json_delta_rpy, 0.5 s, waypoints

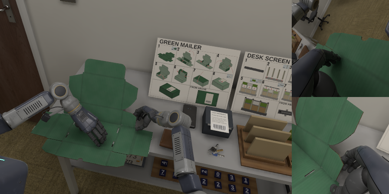R 611 -208 782, -9 58 -81, 93 35 15, 42, tips 15 18 124, 21 75 125, 4 75 126, -12 75 122, -28 78 109. L 522 -23 764, 15 -12 -98, 54 84 -2, 96, tips 15 13 122, 23 -105 124, 4 -107 125, -13 -106 122, -28 -104 102. Base. Camera -58 -279 1568, 73 4 -68, 12 -99 6

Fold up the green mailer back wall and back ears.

{"right": {"position": {"x": -39.3, "y": 18.1, "z": 15.1}, "rotation": {"roll": -6.8, "pitch": -9.9, "yaw": 0.9}, "grip": 0.44, "thumb": {"thumb_x": -0.1, "thumb_y": 0.1, "thumb_z": 0.5}, "index": {"index_x": -0.9, "index_y": -0.9, "index_z": -0.4}, "middle": {"middle_x": 0.0, "middle_y": 0.1, "middle_z": -0.7}, "ring": {"ring_x": 0.0, "ring_y": 0.6, "ring_z": -0.1}, "little": {"little_x": 0.1, "little_y": 0.2, "little_z": -0.1}}, "left": {"position": {"x": -0.3, "y": 0.6, "z": -8.4}, "rotation": {"roll": 0.4, "pitch": 0.6, "yaw": 0.2}, "grip": 0.90, "thumb": {"thumb_x": 3.9, "thumb_y": -5.4, "thumb_z": 0.9}, "index": {"index_x": -1.2, "index_y": 13.1, "index_z": 3.5}, "middle": {"middle_x": -0.1, "middle_y": 0.4, "middle_z": -0.1}, "ring": {"ring_x": 0.1, "ring_y": 0.9, "ring_z": 0.0}, "little": {"little_x": -0.3, "little_y": 0.3, "little_z": 0.3}}, "base": {"forward": 0.7, "left": -0.6, "turn_left": 0.0}}
